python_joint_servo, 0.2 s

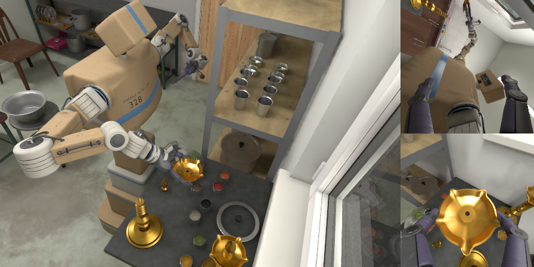R joints 134 70 -121 130 -47 -4 -152, 443 -270 351, 61 40 -68, 54 -84 0, 104, tips 0 -61 146, 0 59 147. L joints 52 102 -93 132 18 70 -84, 181 237 407, -7 -97 21, 51 15 85, 126, tips 0 75 146, 0 -74 147. Torso joints 569. Base. Camera 662 -802 1119, -23 67 -70, 92 39 7
right.servo_j([2.331, 1.221, -2.106, 2.265, -0.814, -0.074, -2.650])
right.gripper.move(0.104)
right.move_thumb(0.000, -0.061, 0.146)
right.move_index(0.000, 0.059, 0.147)
left.servo_j([0.910, 1.781, -1.619, 2.302, 0.311, 1.230, -1.473])
left.gripper.move(0.126)
left.move_thumb(0.000, 0.075, 0.146)
left.move_index(0.000, -0.074, 0.147)
torso.move(0.569)
base.move(0.000, 0.000, 0.000)

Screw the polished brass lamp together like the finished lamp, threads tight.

right.servo_j([2.330, 1.215, -2.105, 2.262, -0.812, -0.075, -2.646])
right.gripper.move(0.089)
right.move_thumb(0.000, -0.035, 0.147)
right.move_index(0.000, 0.020, 0.146)
left.servo_j([0.911, 1.778, -1.622, 2.295, 0.316, 1.234, -1.468])
base.move(-0.033, -0.035, 0.007)
